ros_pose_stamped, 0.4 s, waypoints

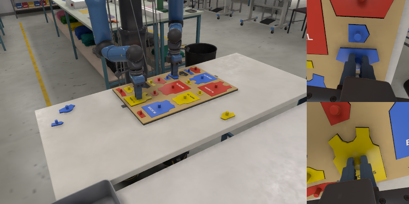R 393 -110 30, -1 0 -100, 100 6 -1, 13. L 224 152 29, 0 0 -100, -100 -6 0, 13. Base. Camera 1391 -328 630, -81 24 -53, 31 95 -4
right_pose: {position: {x: 0.3933, y: -0.1099, z: 0.0304}, orientation: {x: -0.687, y: -0.726, z: 0.002, w: 0.001}}
right_gripper: {position: 0.0128}
left_pose: {position: {x: 0.2235, y: 0.1521, z: 0.0295}, orientation: {x: 0.728, y: -0.685, z: 0.001, w: 0.001}}
left_gripper: {position: 0.0126}
base: {forward: 0.0000, left: 0.0000, turn_left: 0.000}

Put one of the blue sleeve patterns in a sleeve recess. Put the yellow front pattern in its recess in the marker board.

right_pose: {position: {x: 0.3933, y: -0.1099, z: 0.0256}, orientation: {x: -0.688, y: -0.725, z: 0.002, w: 0.001}}
right_gripper: {position: 0.0298}
left_pose: {position: {x: 0.2235, y: 0.1524, z: 0.0248}, orientation: {x: 0.729, y: -0.684, z: 0.001, w: 0.001}}
left_gripper: {position: 0.0296}
base: {forward: 0.0000, left: 0.0002, turn_left: 0.000}
